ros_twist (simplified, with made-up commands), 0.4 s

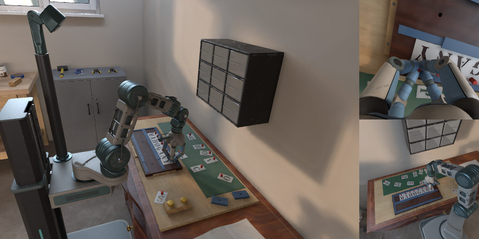R 475 -17 51, -11 1 -99, 48 87 -4, 6, tips 0 -12 158, 12 0 157, 0 14 157, -13 0 157. Base. Camera 91 -989 775, 36 83 -43, 93 -37 4

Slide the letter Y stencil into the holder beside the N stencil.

twist: {linear: {x: 0.000, y: 0.005, z: 0.002}, angular: {x: 0.00, y: 0.00, z: 0.00}}
gripper: {position: 0.011}
thumb: {thumb_x: 0.000, thumb_y: -0.027, thumb_z: 0.009}
index: {index_x: 0.035, index_y: 0.000, index_z: 0.015}
middle: {middle_x: 0.000, middle_y: 0.040, middle_z: 0.017}
ring: {ring_x: -0.038, ring_y: 0.000, ring_z: 0.015}
cmd_vel: {linear: {x: 0.000, y: 0.000}, angular: {z: 0.000}}
